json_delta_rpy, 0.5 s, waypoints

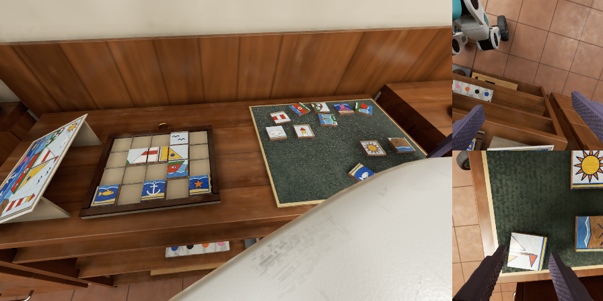R 109 -691 44, 0 -1 -100, 79 -61 0, 63. L 279 359 283, 0 0 -100, 0 100 0, 128. Base. Head -30 50. Camera 137 -38 468, 56 -32 -77, -50 -87 0

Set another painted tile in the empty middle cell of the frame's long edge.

{"right": {"position": {"x": -0.8, "y": 0.3, "z": -15.3}}, "left": {"position": {"x": -0.7, "y": 0.9, "z": 0.4}}, "base": {"forward": 0.0, "left": -0.1, "turn_left": 0.0}, "head": {"pan": 0.1, "tilt": -0.1}}
